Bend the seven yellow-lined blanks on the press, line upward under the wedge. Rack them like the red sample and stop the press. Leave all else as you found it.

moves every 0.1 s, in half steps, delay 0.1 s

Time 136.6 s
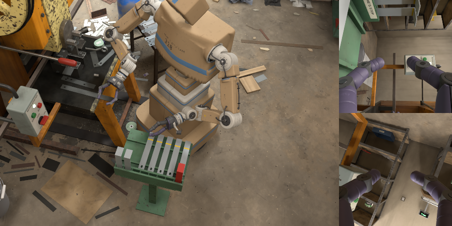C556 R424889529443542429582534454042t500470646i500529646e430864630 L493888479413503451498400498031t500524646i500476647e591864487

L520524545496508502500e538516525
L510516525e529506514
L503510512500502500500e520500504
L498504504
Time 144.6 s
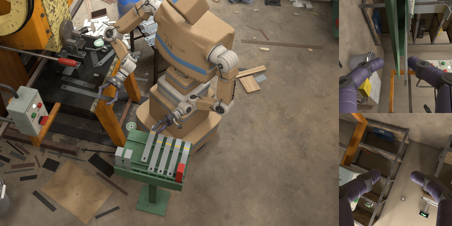C556 R424889529443542429582534454042t500470646i500529646e430864630 L496916497425506434496400496032t500524646i500476647e590888525

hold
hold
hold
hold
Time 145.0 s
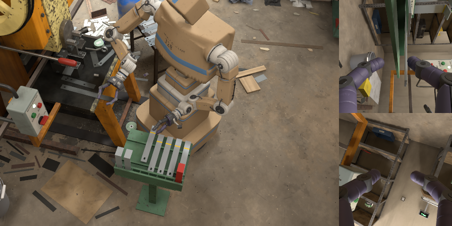C556 R424889529443542429582534454042t500470646i500529646e430864630 L496916497425506434496400496032t500524646i500476647e590888525

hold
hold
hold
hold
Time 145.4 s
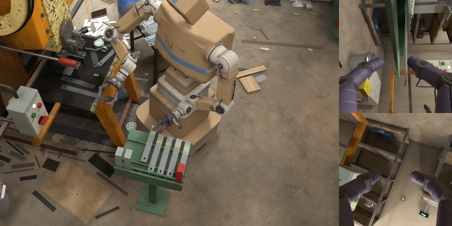C556 R424889529443542429582534454042t500470646i500529646e430864630 L496916497425506434496400496032t500524646i500476647e590888525

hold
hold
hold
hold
